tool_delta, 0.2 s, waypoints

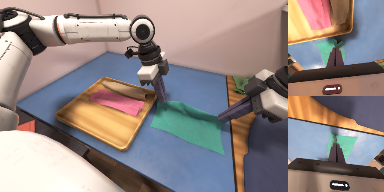R 270 325 251, -24 95 22, -42 11 -90, 2. L 75 325 343, 31 95 -3, 42 -10 90, 2. Base. Head 32 42. Camera 398, 0 67 74, 100 0 0

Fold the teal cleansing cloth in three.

R500518497503500499501 L498482497497500501501 B500500500 E501500
